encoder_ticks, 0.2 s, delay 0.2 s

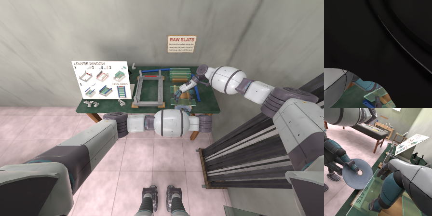R joints 73 38 -82 68 117 -70 -75, 679 -173 54, -19 2 -98, -9 99 4, 88, tips 22 2 153, 34 112 154, 9 110 154. L joints 57 6 -90 98 8 -98 -89, 562 -166 59, 96 9 -25, 25 -6 97, 1, tips 19 -43 153, 34 -65 155, 8 -64 152. Torso joints 556. Base. Head 0 54. Camera 118 1 726, 58 0 -81, 0 -100 0
2882,2480,1110,2821,3374,1250,1197,88,22,2,153,34,112,154,9,110,154,2692,2118,1023,3163,2143,931,1033,1,19,-43,153,34,-65,155,8,-64,152,556,0,0,2048,2049,2668

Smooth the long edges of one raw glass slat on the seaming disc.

2876,2539,1104,2930,3306,1365,1285,91,21,3,153,34,112,154,9,114,154,2688,2171,1027,3281,2190,900,1003,0,21,-66,147,32,-55,152,7,-47,142,556,0,0,2048,2049,2668
